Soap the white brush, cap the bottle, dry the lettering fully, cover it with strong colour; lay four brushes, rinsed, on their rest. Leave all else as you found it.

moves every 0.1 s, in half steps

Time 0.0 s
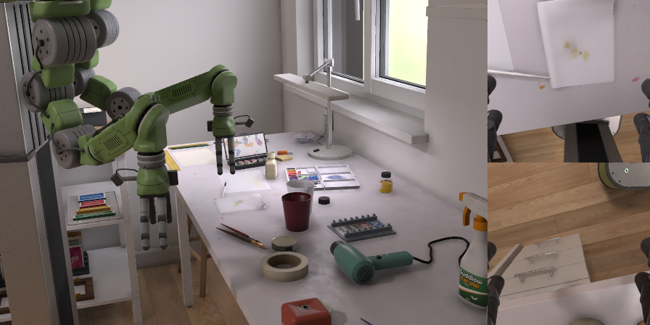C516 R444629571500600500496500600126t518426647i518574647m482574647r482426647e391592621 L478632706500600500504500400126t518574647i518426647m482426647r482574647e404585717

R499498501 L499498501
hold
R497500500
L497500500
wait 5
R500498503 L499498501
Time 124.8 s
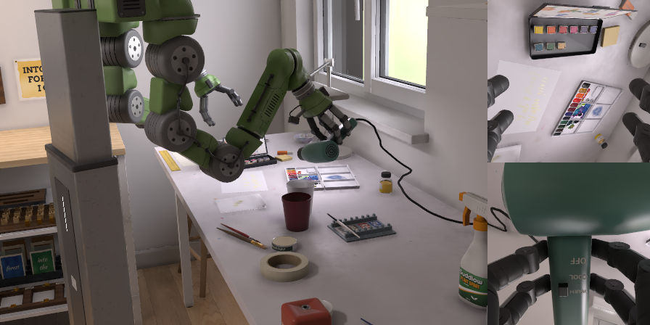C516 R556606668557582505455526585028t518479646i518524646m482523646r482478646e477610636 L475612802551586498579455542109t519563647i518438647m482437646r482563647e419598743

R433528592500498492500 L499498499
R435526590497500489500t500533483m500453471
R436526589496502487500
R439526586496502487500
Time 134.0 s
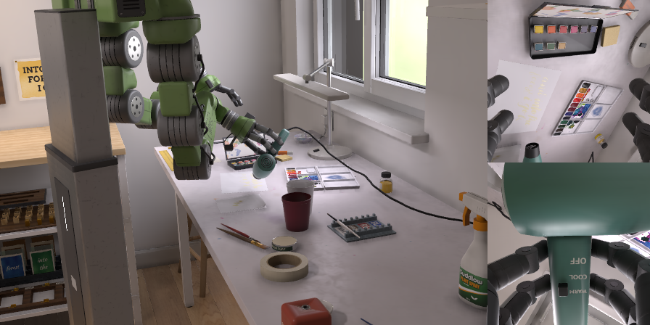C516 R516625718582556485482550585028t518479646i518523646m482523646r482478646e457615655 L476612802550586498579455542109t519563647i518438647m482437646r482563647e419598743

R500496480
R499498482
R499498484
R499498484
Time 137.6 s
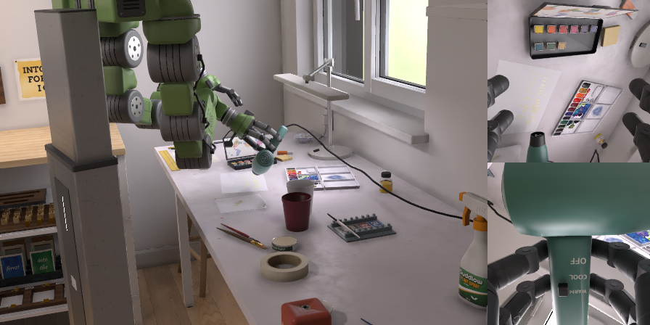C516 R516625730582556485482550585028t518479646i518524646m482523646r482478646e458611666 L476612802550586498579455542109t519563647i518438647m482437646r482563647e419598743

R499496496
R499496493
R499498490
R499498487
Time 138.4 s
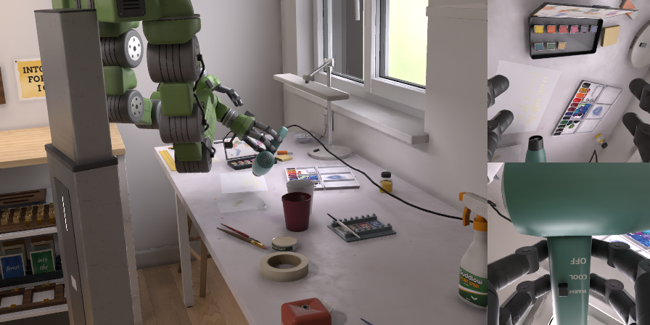C516 R516625726582556485482550585028t518479646i518524646m482523646r482478646e458613662 L476612802550586498579455542109t519563647i518438647m482437646r482563647e419598743

R500498477
R500498477
R499498476
R499496479
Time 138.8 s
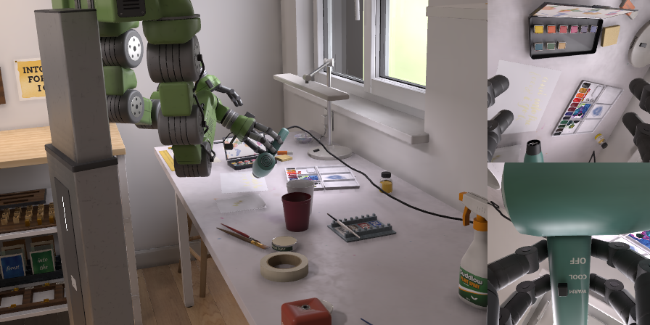C516 R516626721582556485482550585029t518478646i518523646m482523646r482478646e457614658 L476612802550586498579455542109t519563647i518438647m482437646r482563647e419598743

R499496479
R500496477
R500498477
R500498480
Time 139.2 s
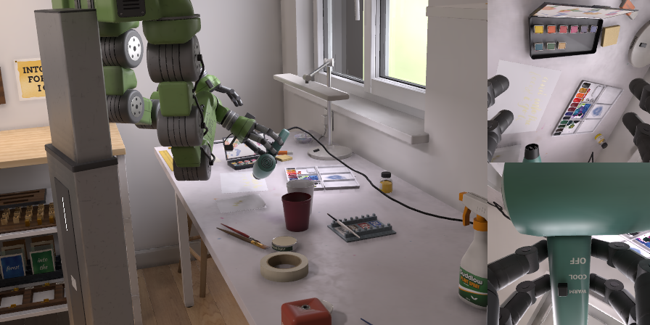C516 R516625717582556485482550585029t518478646i518523646m482523646r482478646e457616654 L476612802550586498579455542109t519563647i518438647m482437646r482563647e419598743

R499498482
R499496484
R499498484
R499498487
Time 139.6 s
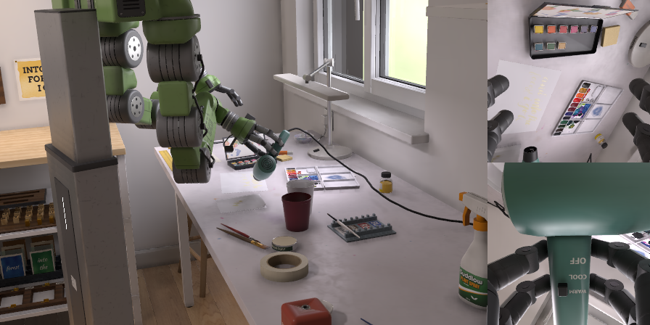C516 R516625714582556485482550585029t518478646i518523646m482523646r482478646e457617652 L476612802550586498579455542109t519563647i518438647m482437646r482563647e419598743

R500498489
R500498492
hold
hold
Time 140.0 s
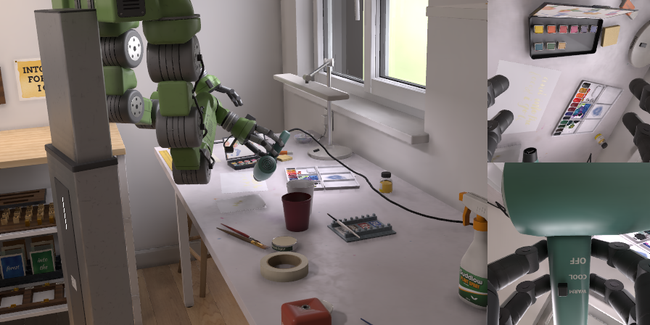C516 R516625713582556485482550585029t518478646i518523646m482523646r482478646e457617650 L476612802550586498579455542109t519563647i518438647m482437646r482563647e419598743

R497498500
R497498503
R499496504
R499496507
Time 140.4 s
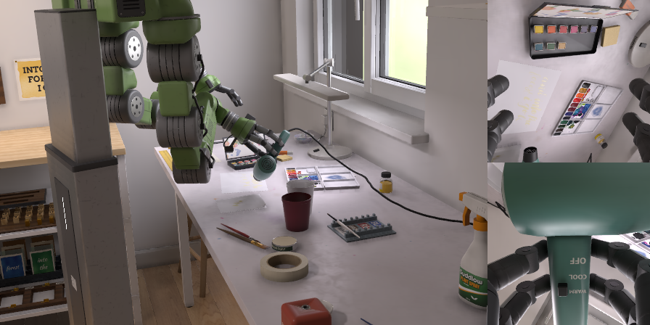C516 R516625714582556485482550585029t518478646i518523646m482523646r482478646e457617651 L476612802550586498579455542109t519563647i518438647m482437646r482563647e419598743

R499498510
R497498511
R497496514
R497496517
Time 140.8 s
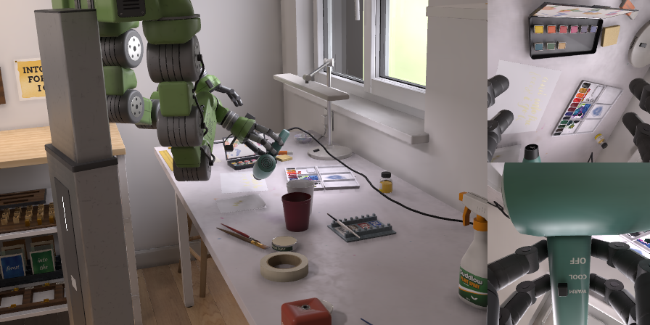C516 R516625718582556484482550585029t518478646i518523646m482523646r482478646e457616654 L476612802550586498579455542109t519563647i518438647m482437646r482563647e419598743

R497496517
R497498517
R497498517
R497496517
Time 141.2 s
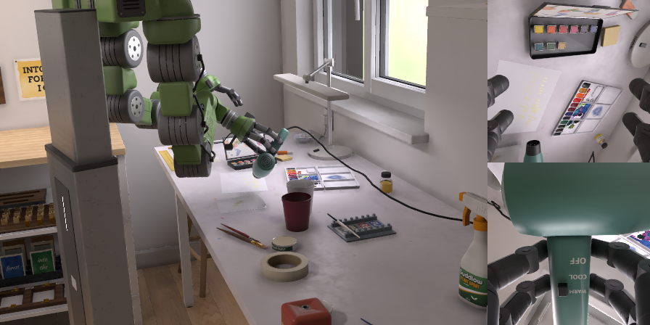C516 R516626722582556484482550585029t518478646i518523646m482523646r482478646e457614658 L476612802550586498579455542109t519563647i518438647m482437646r482563647e419598743

R499496518
R499496518
R497498517
R497498514
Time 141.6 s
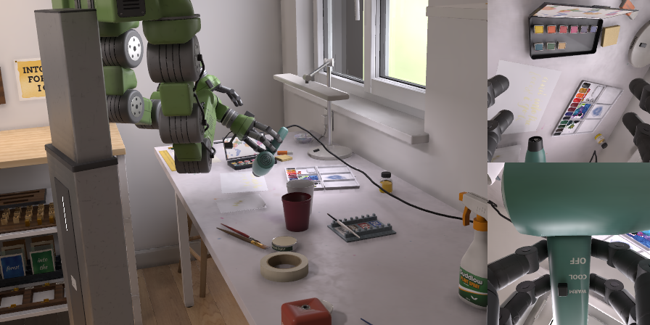C516 R516626726582555484482550585029t518478646i518523646m482523646r482478646e458613662 L476612802550586498579455542109t519563647i518438647m482437646r482563647e419598743

R497496514
R497496511
R499498510
R499498510
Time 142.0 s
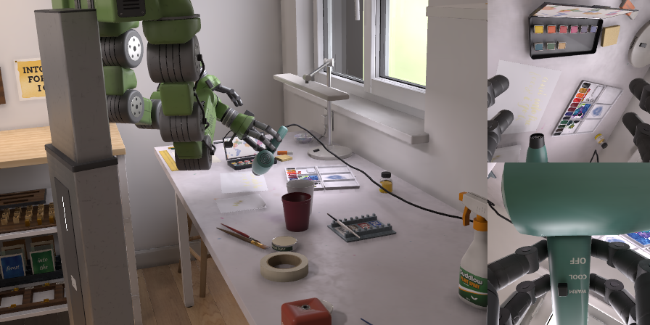C516 R516625729582556485482550585029t518478646i518523646m482523646r482478646e458611665 L476612802550586498579455542109t519563647i518438647m482437646r482563647e419598743

R497498506
R497496503
hold
R499496499
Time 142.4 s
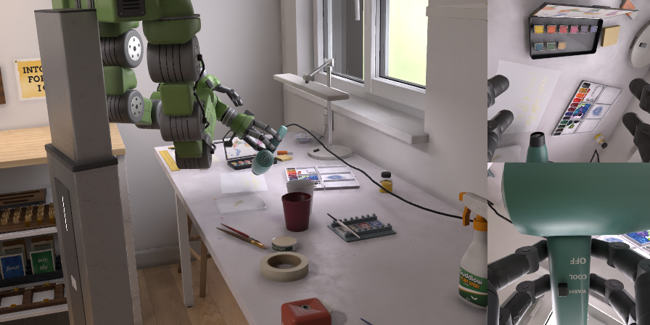C516 R515625730582556485482550585029t518478646i518523646m482523646r482478646e458611666 L476612802550586498579455542109t519563647i518438647m482437646r482563647e419598743

hold
hold
hold
R499498496
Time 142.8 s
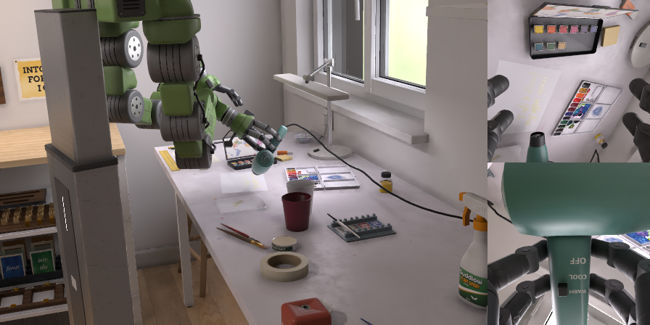C516 R515625730582556485482550585029t518478646i518523646m482523646r482478646e458611666 L476612802550586498579455542109t519563647i518438647m482437646r482563647e419598743

R499498493
R499496490
R500496486
R499498484
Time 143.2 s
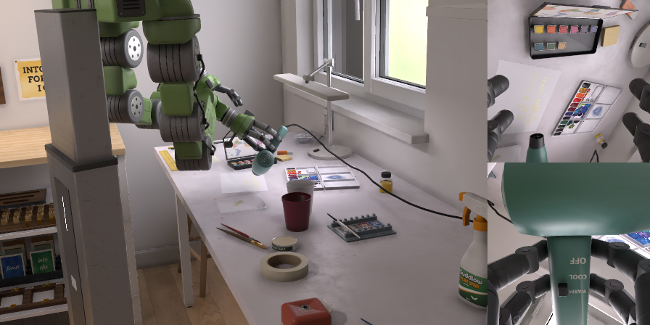C516 R516625728582556485482550585029t518478646i518523646m482523646r482478646e458612664 L476612802550586498579455542109t519563647i518438647m482437646r482563647e419598743

R500498483
R500496483
R500496480
R499498479
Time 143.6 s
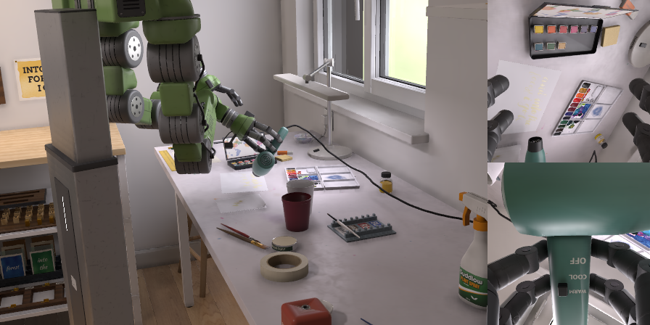C516 R516625725582556485482550585029t518478646i518523646m482523646r482478646e458613661 L476612802550586498579455542109t519563647i518438647m482437646r482563647e419598743

R499498479
R500498477
R500496477
R500498477
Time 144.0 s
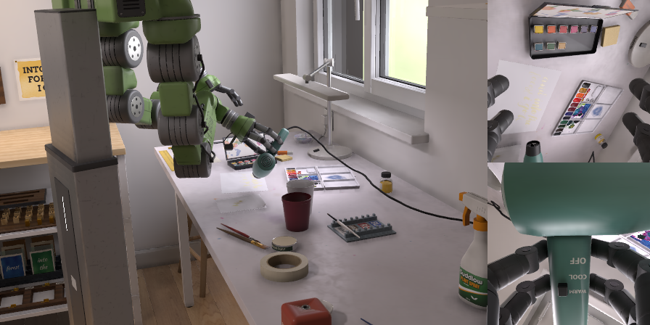C516 R516625720582556485482550585029t518478646i518523646m482523646r482478646e457615657 L476612802550586498579455542109t519563647i518438647m482437646r482563647e419598743

R500496477
R499498479
R500498480
R500498480
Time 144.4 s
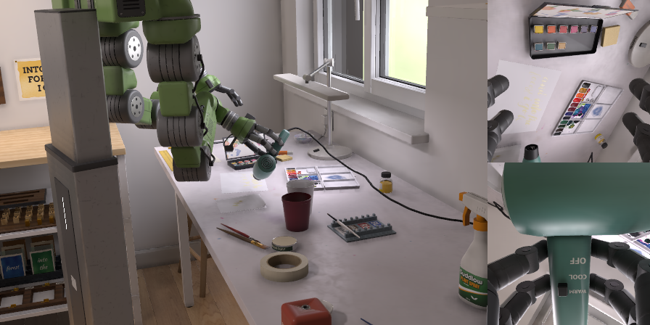C516 R516626716582556485482550585029t518478646i518523646m482523646r482478646e457616654 L476612802550586498579455542109t519563647i518438647m482437646r482563647e419598743

R500496483
R499498484
R499498487
R499496490
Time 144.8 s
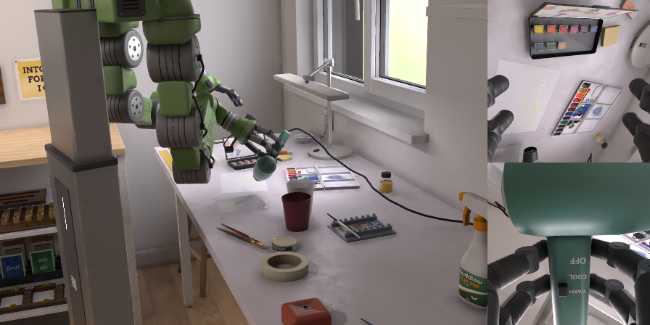C516 R516625714582556485482550585029t518478646i518523646m482523646r482478646e457617651 L476612802550586498579455542109t519563647i518438647m482437646r482563647e419598743

R499496493
R497498494
hold
R499498499
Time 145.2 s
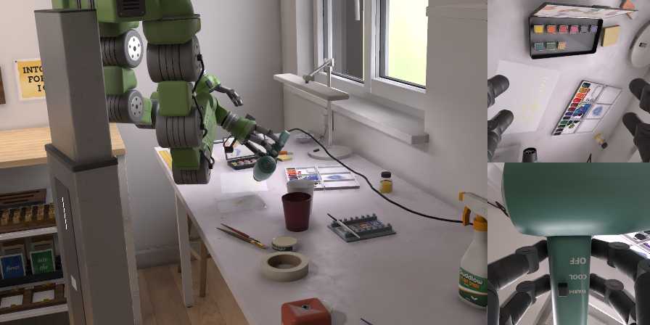C516 R516625713582556485482550585029t518478646i518523646m482523646r482478646e457617650 L476612802550586498579455542109t519563647i518438647m482437646r482563647e419598743

R499498504
R499498507
R499498507
R497496508
